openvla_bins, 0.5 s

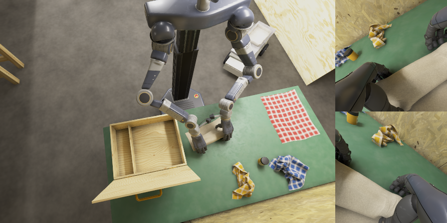R 221 216 1201, 13 32 94, 40 85 -34, 71, tips 15 4 124, 21 89 125, 4 91 125, -13 87 121, -27 89 109. L 357 149 1229, -13 42 90, -40 -85 34, 79, tips 15 0 125, 21 -94 126, 4 -95 125, -13 -94 122, -27 -95 107. Base. Camera 2060, 0 -39 -92

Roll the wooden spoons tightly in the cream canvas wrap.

129 129 127 128 128 128 163 128 130 128 128 125 128 128 126 128 128 126 128 128 126 128 129 131 127 128 128 128 175 128 124 128 128 133 128 128 134 128 128 131 128 128 131 129 128 128 128
